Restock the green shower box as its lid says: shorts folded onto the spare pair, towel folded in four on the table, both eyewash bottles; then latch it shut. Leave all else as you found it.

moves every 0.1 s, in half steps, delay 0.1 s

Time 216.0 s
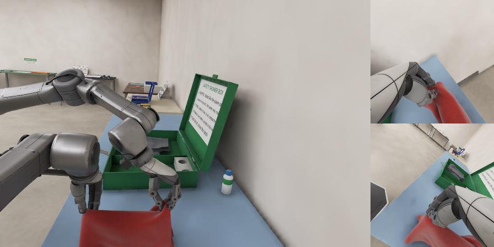C515 R441599380501600493482507598000t520556629i526560635m505566637r489556632e432546272 L494598389501600493402500482000t518451631i524437636m506437635r489443632e405524444

R491524525496500498500t503528482e518518529 L493524524496500498500t504466479e501512518
R494524526496500498500t503528482 L492524527496500498500t504466479e499514524
R492524529496500498500t503528482 L492526531494500500500t504466479e498516528
R492524533496500498500t503528482 L492524533494500500500t504466479e498518530
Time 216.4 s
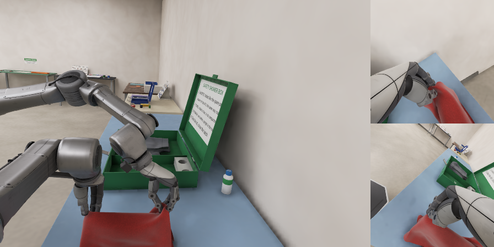C515 R441604385502599490482511598000t520556629i526560635m505566637r489556632e436548278 L493604394502599490402500482000t518451631i524437636m506437635r489443632e404526450

R492526533496500498500t503528482 L490522535496500498500t504466479
R490524535496500498500t503528482 L490524535496500498500t504466479
R490524535496500498500t503528482 L492524535494500500500t504466479
R490522535494500498500t503528482 L492524535494498500500t504466479
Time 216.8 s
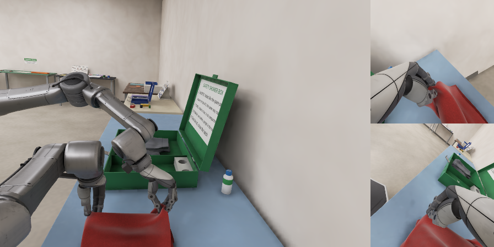C515 R439610392502599486482514597000t520556629i526560635m505566637r489556632e439552286 L491610401503599486402500482000t518451631i524437636m506437635r489443632e403528456

R492522535t503528482 L490524537496498498500t504466479
R492522535496502498500t503528482 L490520535496500498500t504466479
R490522535496502498500t503528482 L490520535494500498500t504466479
R490520535496500498500t503528482 L490522535t504466479
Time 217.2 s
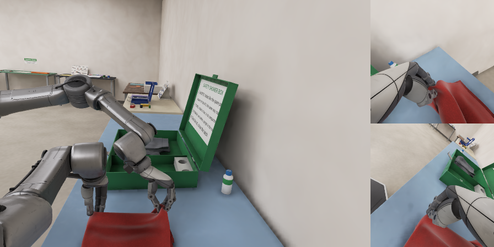C515 R438615399503598482483518597000t520556629i526560635m505566637r489556632e442555295 L490615408503598482402500482000t518451631i524437636m506437635r489443632e402530463

R490522535496500498500t503528482 L492520537496500500500t504466479
R492520535496500498500t503528482 L492520535496500500500t504466479
R492518535496500498500t503528482 L490520535494500498500t504466479
R492516533496500498500t503528482 L490516533t504466479
